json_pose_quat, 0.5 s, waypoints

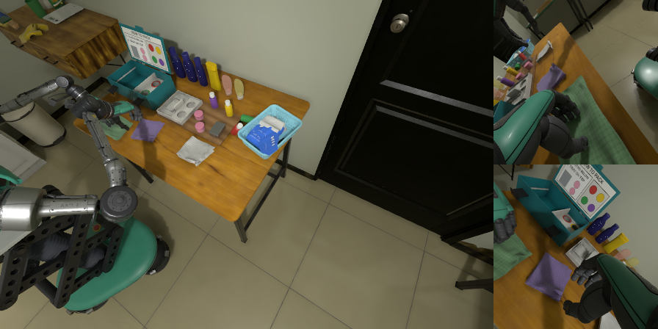R 521 -123 853, 0 0 -100, 97 22 1, 36, tips 15 21 124, 21 72 125, 4 73 125, -13 72 122, -27 75 109. L 521 127 733, -1 1 -100, -1 100 1, 38, tips 15 -20 124, 21 -73 125, 4 -73 126, -13 -74 121, -27 -76 109. Base. Camera 229 -888 1528, 42 30 -86, 48 -87 -7
{"right": {"position": [0.521, -0.123, 0.853], "rotation": [0.001, 0.623, 0.782, 0.003], "gripper": 0.036, "thumb": [0.015, 0.021, 0.124], "index": [0.021, 0.072, 0.125], "middle": [0.004, 0.073, 0.125], "ring": [-0.013, 0.072, 0.122], "little": [-0.027, 0.075, 0.109]}, "left": {"position": [0.521, 0.127, 0.733], "rotation": [0.004, 0.003, -1.000, -0.004], "gripper": 0.038, "thumb": [0.015, -0.020, 0.124], "index": [0.021, -0.073, 0.125], "middle": [0.004, -0.073, 0.126], "ring": [-0.013, -0.074, 0.121], "little": [-0.027, -0.076, 0.109]}, "base": [0.000, 0.000, 0.000]}

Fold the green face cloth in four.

{"right": {"position": [0.521, -0.124, 0.853]}, "left": {"position": [0.521, 0.127, 0.727], "rotation": [0.003, 0.005, -1.000, -0.004], "thumb": [0.015, -0.021, 0.124], "index": [0.021, -0.074, 0.125], "middle": [0.004, -0.073, 0.125], "ring": [-0.013, -0.073, 0.121], "little": [-0.028, -0.075, 0.109]}}
